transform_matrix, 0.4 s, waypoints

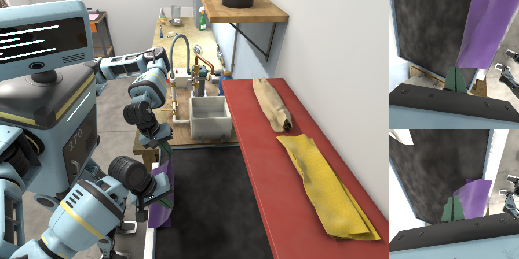R 478 -248 112, 39 15 -91, -85 -33 -41, 2. L 443 -33 113, 41 6 -91, -90 -13 -41, 1. Base. Camera 590 -599 746, -6 74 -67, 100 9 0
right matrix: 0.356 -0.851 0.387 0.478 -0.934 -0.325 0.145 -0.248 0.002 -0.413 -0.911 0.112; gripper: 0.002
left matrix: 0.148 -0.901 0.409 0.443 -0.989 -0.134 0.063 -0.033 -0.002 -0.413 -0.911 0.113; gripper: 0.001
base: 0.000 0.000 0.000

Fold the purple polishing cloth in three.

right matrix: 0.356 -0.852 0.384 0.491 -0.935 -0.325 0.144 -0.245 0.002 -0.410 -0.912 0.096; gripper: 0.000
left matrix: 0.148 -0.901 0.409 0.455 -0.989 -0.134 0.063 -0.031 -0.002 -0.414 -0.910 0.098; gripper: 0.000
